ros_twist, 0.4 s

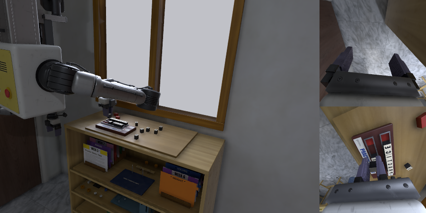R 397 -64 902, 0 0 -100, 100 3 0, 19. L 278 353 694, 0 0 -100, 0 -100 0, 94. Base. Camera -394 -975 1326, 79 54 -29, 58 -81 6

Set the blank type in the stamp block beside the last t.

right_twist: {linear: {x: -0.002, y: 0.029, z: -0.068}, angular: {x: 0.00, y: 0.00, z: 0.22}}
right_gripper: {position: 0.000}
left_twist: {linear: {x: 0.000, y: 0.000, z: 0.000}, angular: {x: 0.00, y: 0.00, z: 0.00}}
left_gripper: {position: 0.094}
cmd_vel: {linear: {x: 0.000, y: 0.000}, angular: {z: 0.000}}
